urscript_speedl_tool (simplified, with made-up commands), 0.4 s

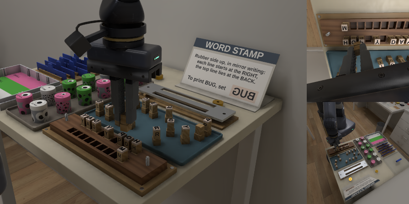R -45 247 491, 0 100 0, -90 0 44, 11. Base. Camera 333, 0 41 91, 100 -1 0

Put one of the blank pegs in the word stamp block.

speedl(in_tool([0.062, 0.037, 0.014, -0.01, 0.00, 0.57]), a=5)
rq_move(234)
set_base([0.000, 0.000, 0.000])
